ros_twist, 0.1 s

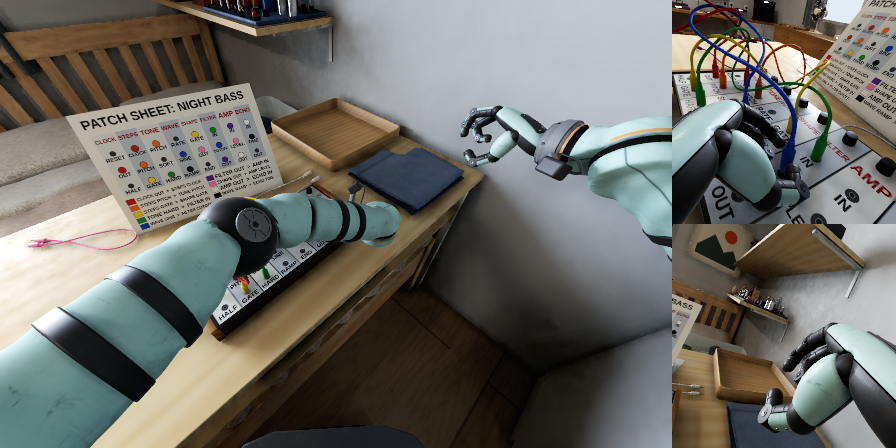R 545 -240 1097, 44 52 -73, 83 5 55, 13, tips 14 22 91, 14 57 91, 5 37 62. L 587 49 863, 72 39 -58, 48 -88 0, 11, tips 14 -22 90, 14 -56 91, 5 -37 63. Base. Head -3 38. Camera 172 -7 1320, 67 -4 -74, -5 -100 1

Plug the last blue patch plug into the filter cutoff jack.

right_twist: {linear: {x: 0.000, y: 0.000, z: 0.000}, angular: {x: 0.00, y: 0.00, z: 0.00}}
right_gripper: {position: 0.013}
right_thumb: {thumb_x: 0.000, thumb_y: 0.000, thumb_z: 0.000}
right_index: {index_x: 0.000, index_y: 0.000, index_z: 0.000}
right_middle: {middle_x: 0.000, middle_y: 0.000, middle_z: 0.000}
left_twist: {linear: {x: 0.000, y: 0.000, z: 0.000}, angular: {x: 0.00, y: 0.00, z: 0.00}}
left_gripper: {position: 0.004}
left_thumb: {thumb_x: 0.000, thumb_y: 0.000, thumb_z: 0.000}
left_index: {index_x: 0.000, index_y: 0.000, index_z: 0.000}
left_middle: {middle_x: 0.000, middle_y: 0.000, middle_z: 0.000}
cmd_vel: {linear: {x: 0.000, y: 0.000}, angular: {z: 0.00}}
head: {pan: 0.00, tilt: 0.00}
